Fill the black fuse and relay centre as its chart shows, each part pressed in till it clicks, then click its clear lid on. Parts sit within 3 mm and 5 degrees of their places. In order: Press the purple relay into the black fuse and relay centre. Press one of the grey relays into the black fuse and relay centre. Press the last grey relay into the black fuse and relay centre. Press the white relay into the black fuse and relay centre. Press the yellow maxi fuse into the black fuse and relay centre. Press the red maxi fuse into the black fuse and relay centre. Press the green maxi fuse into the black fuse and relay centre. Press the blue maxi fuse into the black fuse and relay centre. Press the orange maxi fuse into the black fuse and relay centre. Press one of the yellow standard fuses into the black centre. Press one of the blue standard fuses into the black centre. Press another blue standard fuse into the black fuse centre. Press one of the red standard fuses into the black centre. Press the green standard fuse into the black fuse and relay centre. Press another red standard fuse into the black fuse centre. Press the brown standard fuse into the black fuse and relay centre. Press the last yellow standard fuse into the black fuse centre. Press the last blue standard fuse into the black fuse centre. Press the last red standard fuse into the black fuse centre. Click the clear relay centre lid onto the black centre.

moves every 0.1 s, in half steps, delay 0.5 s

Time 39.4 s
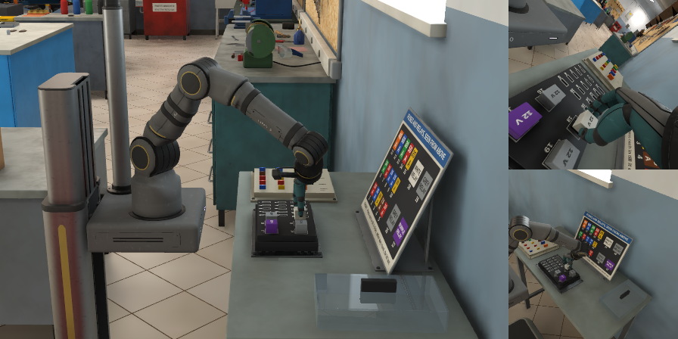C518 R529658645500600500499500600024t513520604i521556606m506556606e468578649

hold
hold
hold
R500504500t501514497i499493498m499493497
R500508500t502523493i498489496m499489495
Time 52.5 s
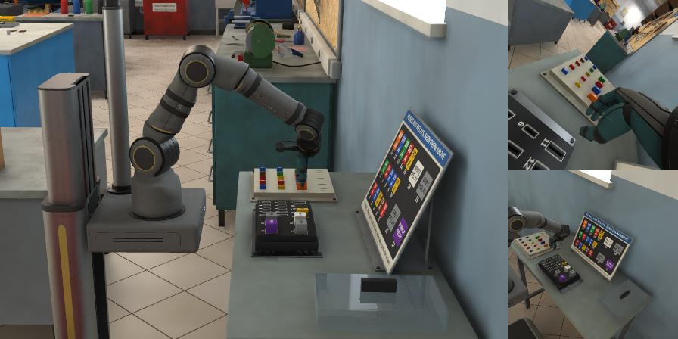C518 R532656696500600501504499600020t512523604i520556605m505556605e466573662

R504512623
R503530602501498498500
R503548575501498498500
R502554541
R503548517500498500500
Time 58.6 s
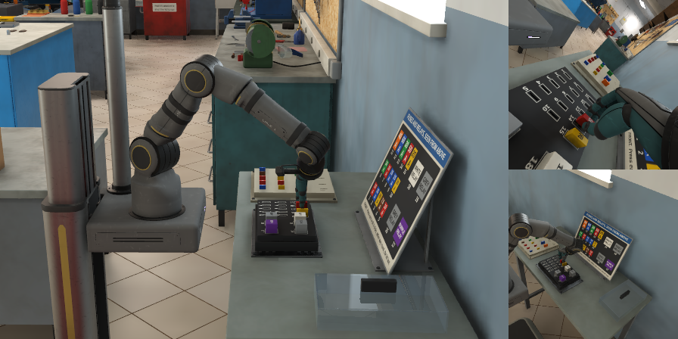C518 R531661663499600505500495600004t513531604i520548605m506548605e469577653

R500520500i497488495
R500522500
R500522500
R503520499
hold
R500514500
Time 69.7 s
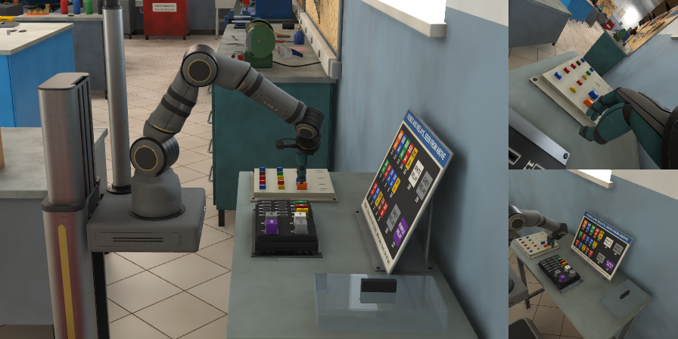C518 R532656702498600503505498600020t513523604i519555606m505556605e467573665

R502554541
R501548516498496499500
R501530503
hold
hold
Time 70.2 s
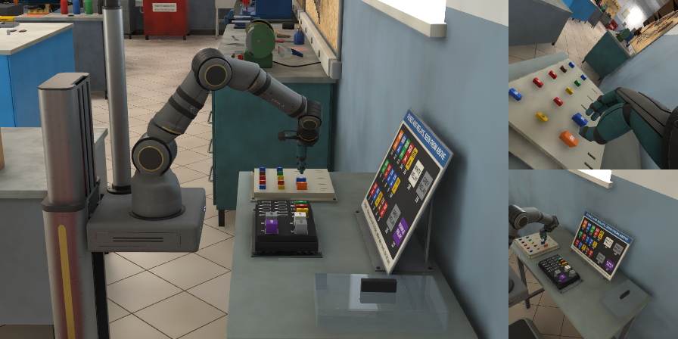C518 R534659729499600501502499600020t513523604i520556606m505556606e473576672

R499498497
hold
Rt500502501i500496500m500497500
R501500498t500504501i500494500m500494500
R501502498
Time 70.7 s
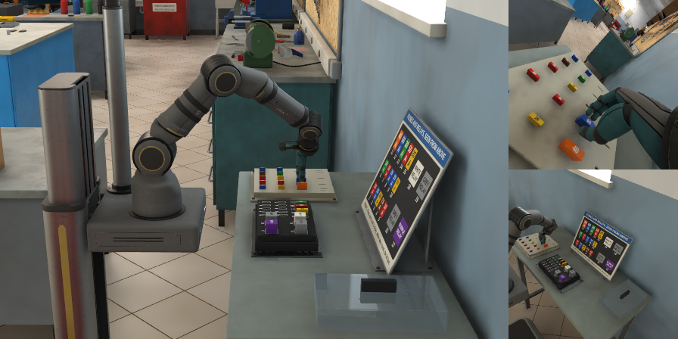C518 R534667732500600500500500600020t513523604i520556606m505556606e478580674

Rt500506500i500494500m500494500
Rt500507500i500494500m500494500
Ri500494500m500494500
R499498497t500502499i500497499m500498499
R499484497t500507497i499496498m500498498
R499466497t501512495i499495497m500496497
R499438488t501515494i499494497m500495497
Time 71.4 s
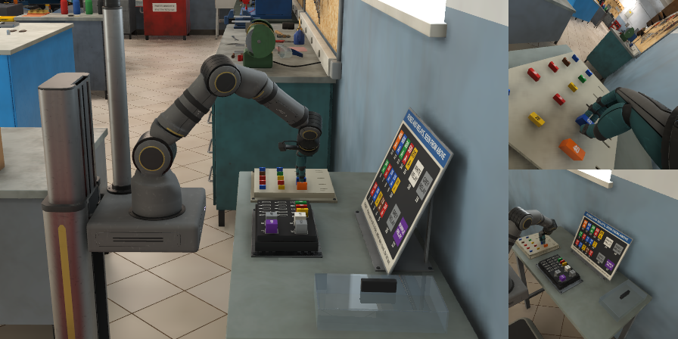C518 R534668732500600500500500600011t513527605i520550606m505550606e478581674

R498422472t501514495m500494497
R497424438t501513496
R494440408i498493498
R494464383
R493482371
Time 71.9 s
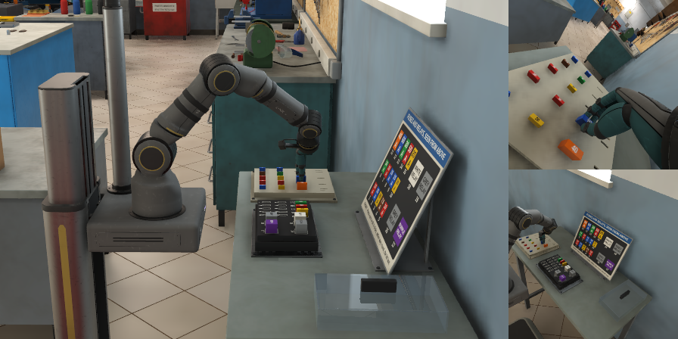C518 R534665732500600500500500600005t513529605i520547606m505547605e477580674

R494494368
R493500367
R492504369
R493506371
R493516385
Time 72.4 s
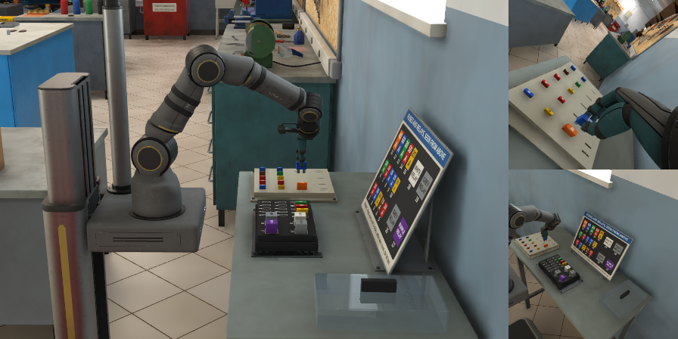C518 R533651718500600500500500600004t513530604i520547606m506548605e468573670

R495528402
R496538436
R498538463
R500528487
R500514496
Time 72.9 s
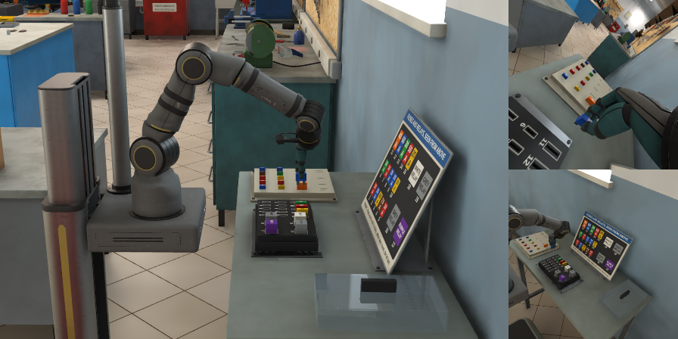C518 R531651690500600500500500600004t513530605i520547606m506547605e464571663

Rt502513495
hold
hold
R503500499504504502500
R504502497504508504500
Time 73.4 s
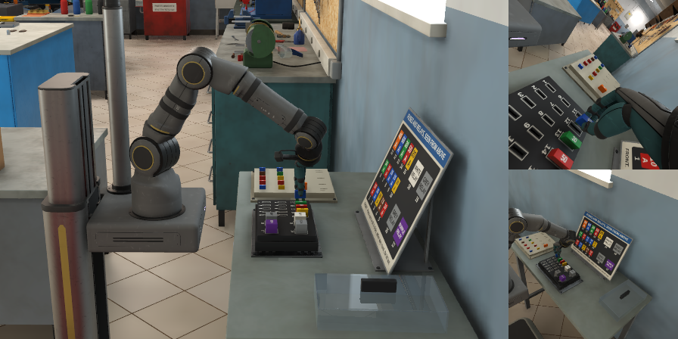C518 R530658676500600500500500600004t513530605i520547606m506547605e466573659

R502508496
R501512498
R500514500
R500512500
R501508498
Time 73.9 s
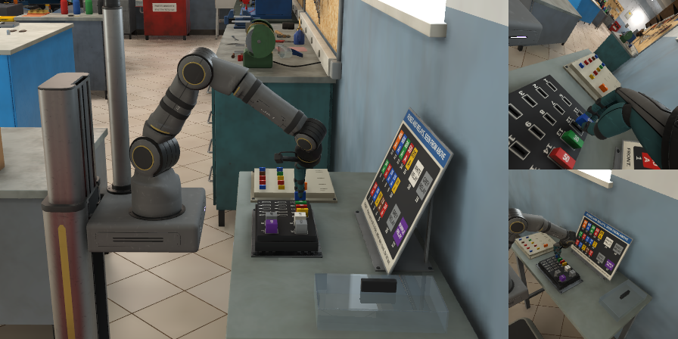C518 R530658676499600500500500600004t513530604i520547606m506547605e466573659

hold
hold
Rt503512496
hold
Rt503515495i498492497m499493497
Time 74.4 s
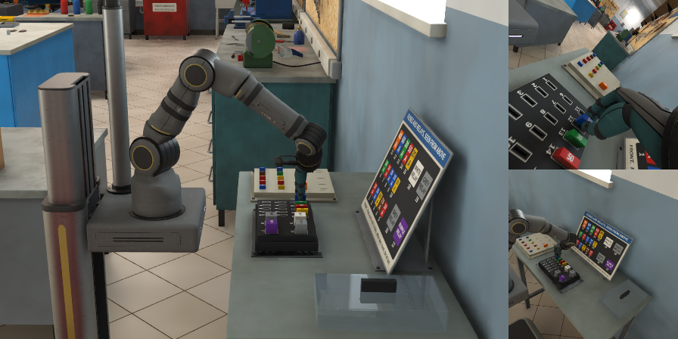C518 R531661676498600502503498600004t513530604i520547606m506547605e468574658

R500504500t503523490i498488494m498489494
R500508500t504526488i497486493m498487493
R500514500i497486494
R501520498m501489495
R503522499
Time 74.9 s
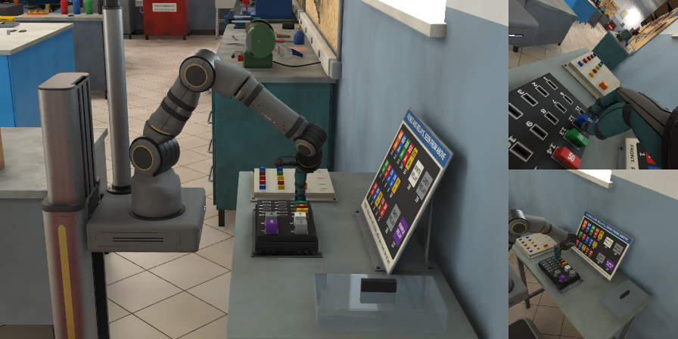C518 R531661676498600502503498600004t514530604i520547606m506547605e468574658

R503522499e510506503
R501520498
hold
hold
R500514500502500501500
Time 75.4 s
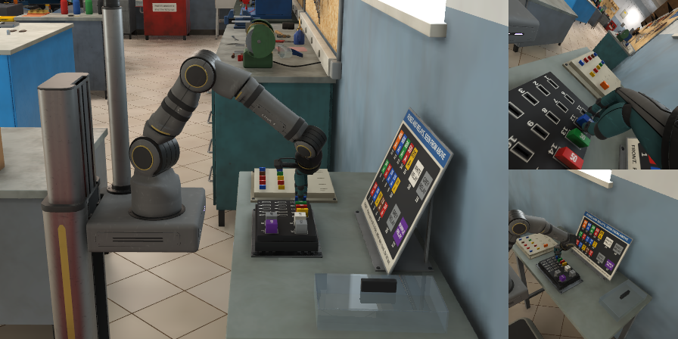C518 R530662676498600502503498600003t512531604i519546605m503547605e468575657

hold
Rt503526488m499488494
R500512500t502520492i498490496m499491496
R500508500t501507498i499497499m499497499
R500502500t500499500i500501500m499500500
Rt500499500i500501500m500501500
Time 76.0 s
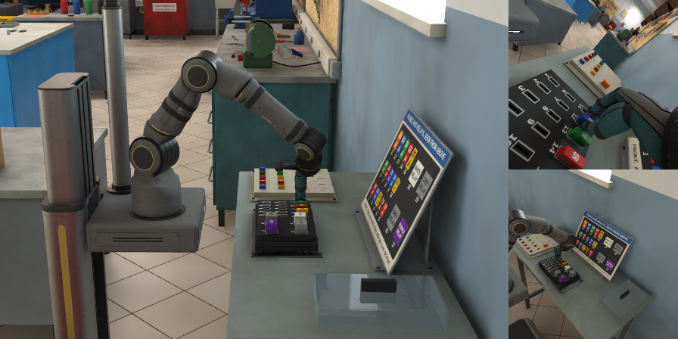C518 R531663676498600502503498600003t513531604i519546605m506547605e469575658

R500500500t500498500i500502500m500502500
R501494498t500498500i500502500m500503500
R500484500t500496500i500506500m500505500
R502470505t500495500
R502460519498500499500
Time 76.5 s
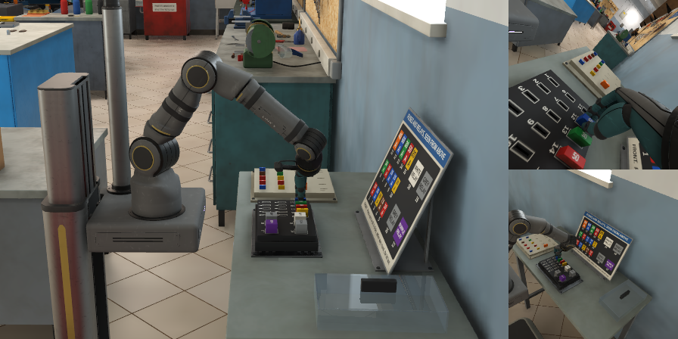C518 R531663676498600503503497600005t513530604i519547606m506547605e469575658

R503464548498498499500t500499500
R505476579498498499500t500499500i500502500m499503500
R507488602
R508496614
R508498618499498497500
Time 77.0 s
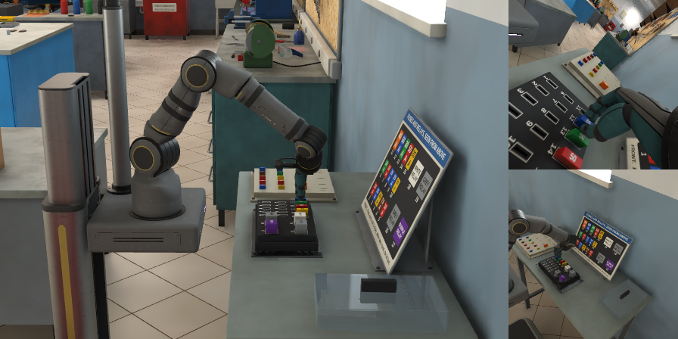C518 R531661676498600503503497600014t513526604i519552606m506552605e468575658

R508500618
R508506618
R507516611500498500500
R506534590
R505550563499498497500
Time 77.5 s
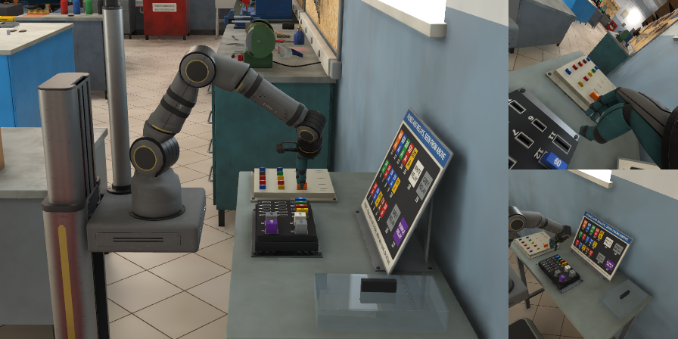C518 R532656693498600501502499600019t513524604i520555606m505556605e466573663

R503552530
R501544512
R501526503
R500512500
hold
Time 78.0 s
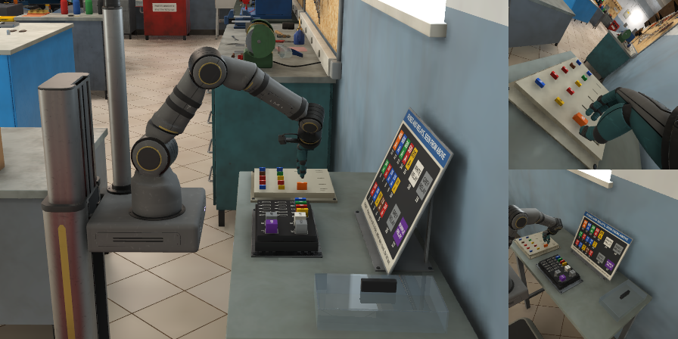C518 R534659718499600500500500600020t513524604i520555606m505556605e472575670

hold
hold
R501500498500498500500
Rt500503500i500496500m500498500
Rt500505500i500494500m500495500
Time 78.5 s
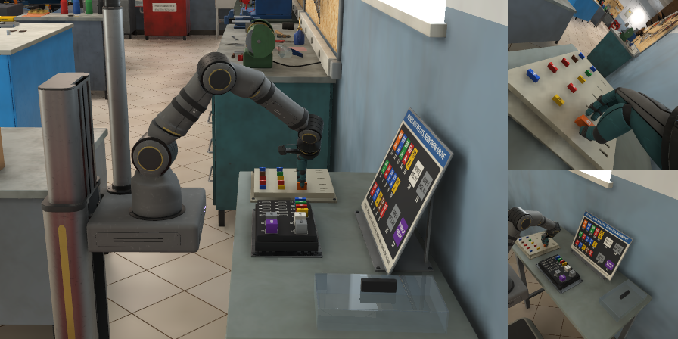C518 R534667722500600500500500600020t513524604i520555606m505556605e476578671

R501502498
Rt500505500i500494500m500495500
Rt500504500i500494500m500495500
Rt500504500i500494500m500495500
R499498497t500499500i500499499m500495500
R499486497t500502500i500496499m500499500
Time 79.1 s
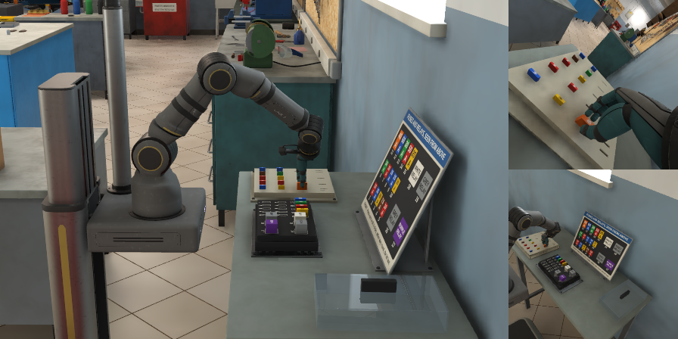C518 R534667722500600500499500600013t513526604i520551606m505553605e476579671

R499468497t500507498i499495498m500498499
R500444491t501513496i499493498m500498498
R499428479t501515494i498492497m500496497
R495426451t502514495m500495497
R493436420i498492497m500494497
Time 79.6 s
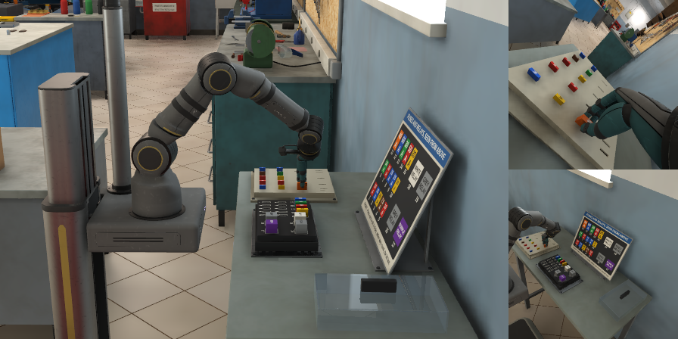C518 R534667722500600500499500600007t513528605i520547606m505547606e476579671

R492458395
R491478384
R491496379
R490506381
R490518394
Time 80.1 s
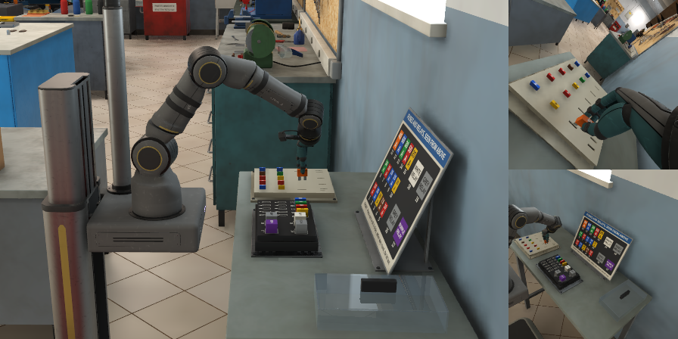C518 R534655717500600500499500600004t512530604i520546606m506548605e470575670

R492530413
R496538445
R499536470
R501524489
R499512497
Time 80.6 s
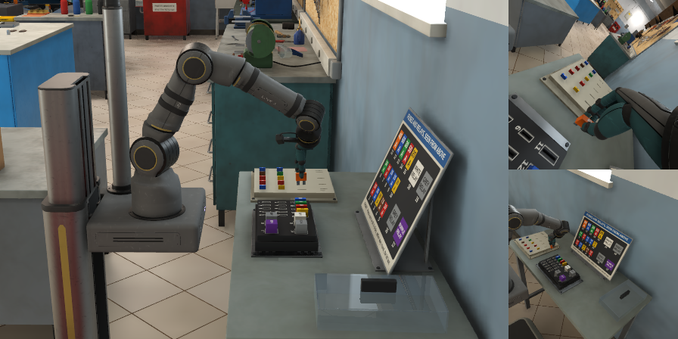C518 R531651692501600500499500600004t512530604i520546606m506548605e464571664

hold
hold
Rt503513496m499493497
R501498498500502500500
R502500496504514502500
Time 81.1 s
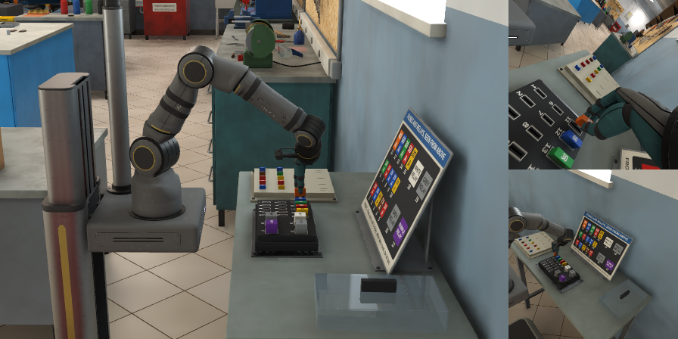C518 R531658682500600500499500600004t512530604i520546606m506548605e466573661

R502502496507524504500
R502508496507520504500
R501512498
R501514498502504501500
R503512499
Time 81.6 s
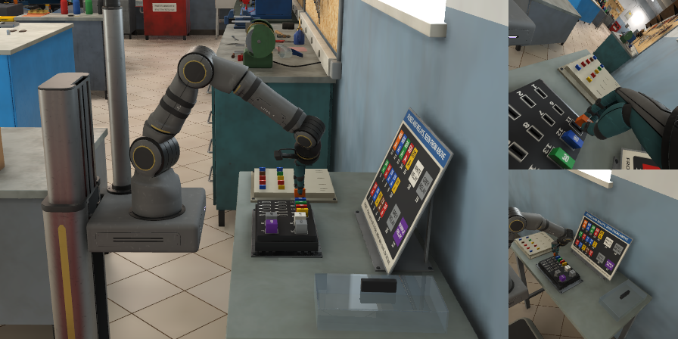C518 R530658682500600500500500600004t513530605i520546606m506547605e466573661

hold
hold
hold
R500506500t504517494i498491497m499493497
R500508500t505525489i497487494m499489494
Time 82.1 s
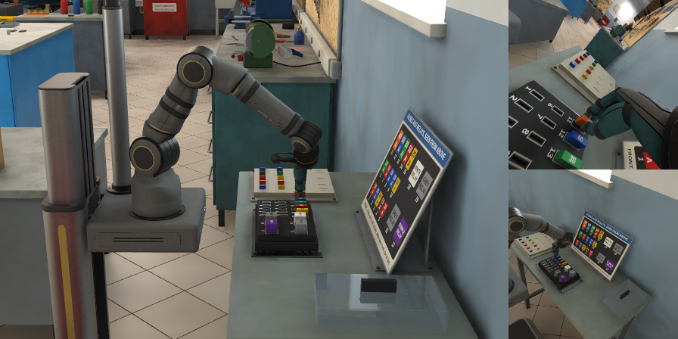C518 R531660682498600504511496599004t513530605i520546606m506547605e466573660

R500514500t505527487i496485494m499488494
R501518498t505527487
R501522498
R501524498i497485493
hold
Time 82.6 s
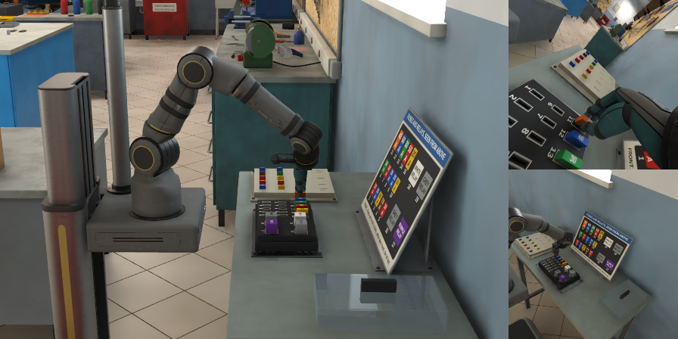C518 R531661682499600504511496599004t513530605i520545606m505547605e466573660

hold
hold
R503508499t505520492m499491496
R503502499t502507498i501495499m500497499
R503500499t500499500i500501500m500501500
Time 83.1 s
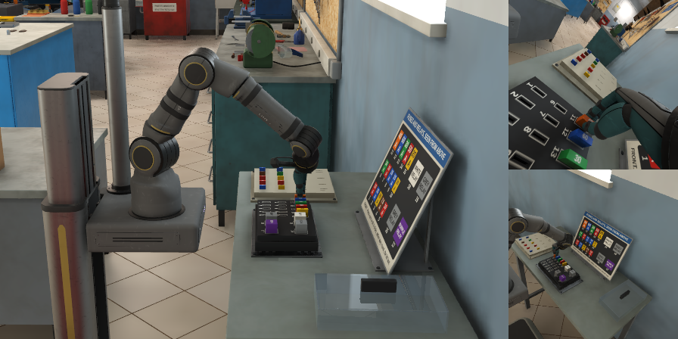C518 R531663682499600504511496599003t512531604i516546606m506547605e467574659

Rt500499500i500502500
R501494498t500499500i499502500m500502500
R500486500t500499500i499502500m500502500
R497470510500498500500t500496500i500507500m500505500
R493460523498496499500t501495500i502506500
R483464556498494499500i503505500
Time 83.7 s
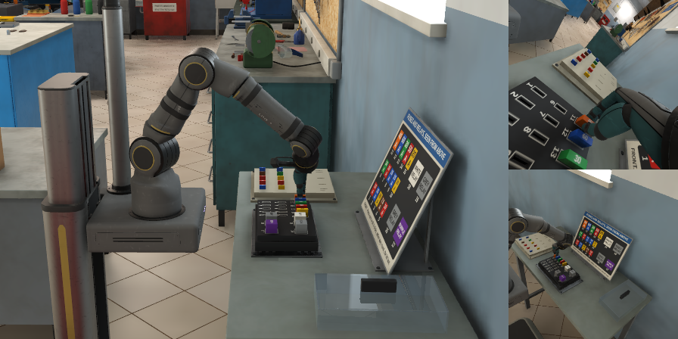C518 R531663682499600504511496599006t512529604i515547606m506548605e467574659

R474478588498494499500t501499500i504502500
R468490614498492499500t500501500
R465498623i502500499
R463504624498494499500t500501500i502500499
R463516620498494499500
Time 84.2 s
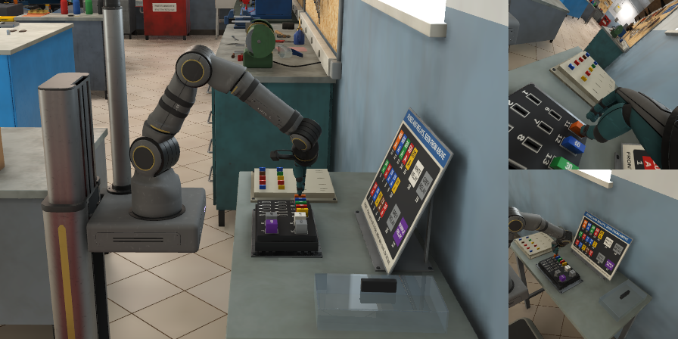C518 R530658684499600503510497599016t512524605i515552606m505553605e465572661

R469536598498492499500
R480556572
R489560539500494500500
R495552515500494500500
R499532502
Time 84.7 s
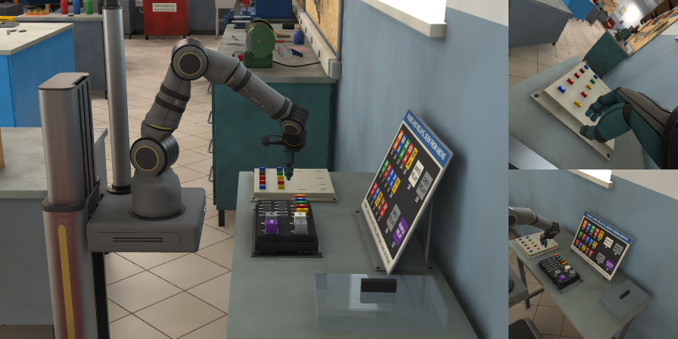C518 R523657709499600501505499600017t512524605i520553605m506554605e460569668

hold
hold
hold
hold
hold
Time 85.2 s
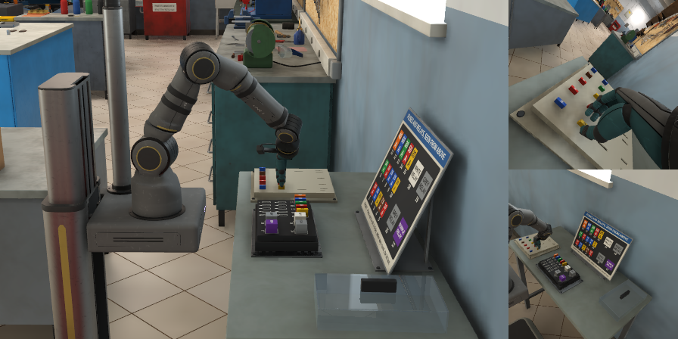C518 R519667722499600500500500600017t512525605i520553605m506554605e466572670

R501500498t500505500i500496500m500496500
R501502498
Rt500505500m500496500
Rt500505500i500496500m500496500
Rt500505500i500496500m500496500
R500498500t500505500i500496500m500496500
R500484500t500502500i500496500m500495500
R500468496t500504499i499499500m500499500
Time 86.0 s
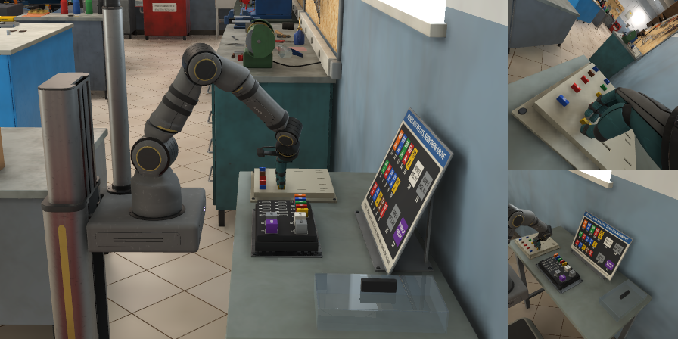C518 R519669722499600500500500600010t513528605i520550605m506551605e467573670

R501452471t501509497i499498499m499498498
R501450445t502514495i498496498m499496497
R500460411
R499476390500500500500t501513495i499493497m500494497
R500488375
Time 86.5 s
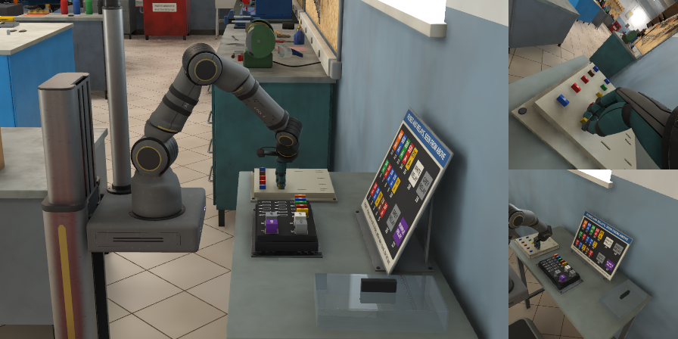C518 R519668722499600500500500600003t512531605i521547605m506547606e467573670

R499496372i499493498
R500500370i498494498
R500500370
R502500371
R501500373
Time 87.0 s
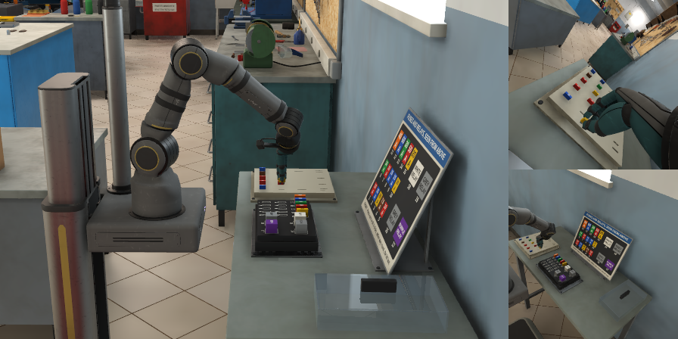C518 R519659709500600500500500600001t513534604i520547605m505547605e459569668

R500502384
R499504399
R499510426
R500514451
R501512476
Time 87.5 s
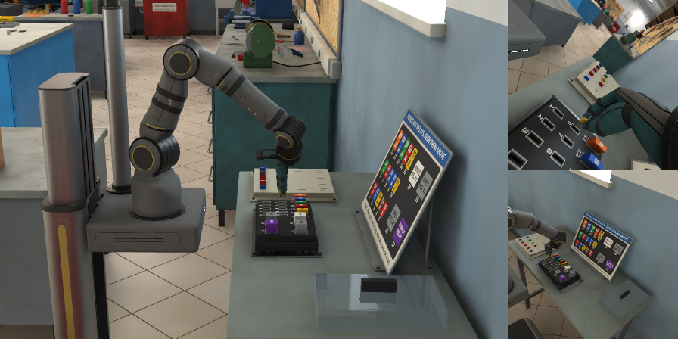C518 R519659680500600500500500600000t512534604i520547605m506547605e457569663

hold
hold
hold
R502502496505502503500
R502502492512504504500
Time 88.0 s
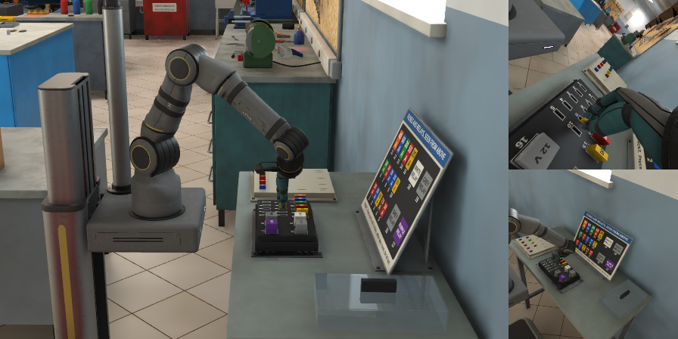C518 R518660660500600500500500600000t512534604i520547605m506547605e460571657

R502506492512504504500
R502510496
R500510500
R500508500
hold
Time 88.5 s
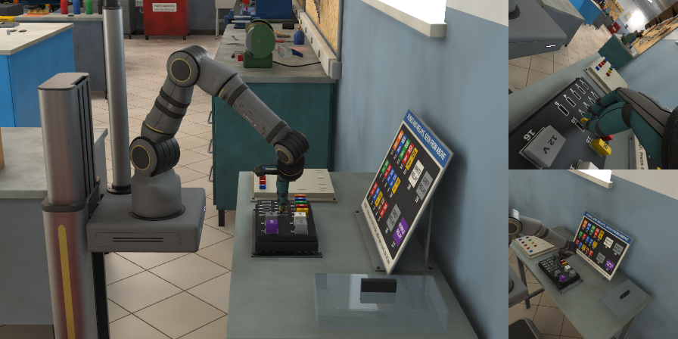C518 R518661659499600502500498600000t512534604i520547605m506547605e461572656

hold
hold
R501504498t502517493i499491496m499491496
R503508499t502519492
R500510500i498491496
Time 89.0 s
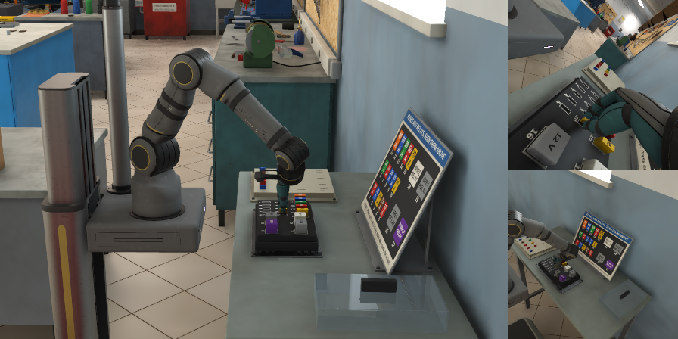C518 R518663658498600506502494600000t512534604i520546605m506547605e463573654

R500514500m499491496
R500518500
R501520498
hold
hold
hold
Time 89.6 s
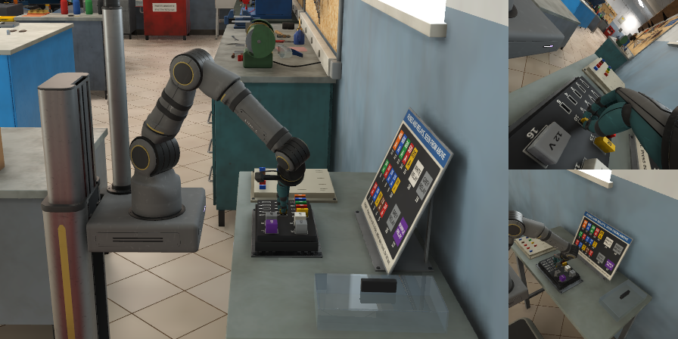C518 R519663658498600506502494600000t512534604i521546605m506546605e463573654

R500506500t501510496i499495498m499495498
R500502500t501500500i500499500m500499500
Rt500499500i500501500m500501500
R501500498t500499500i500502500m500502500
R501494498t500499500i500503500m500502500
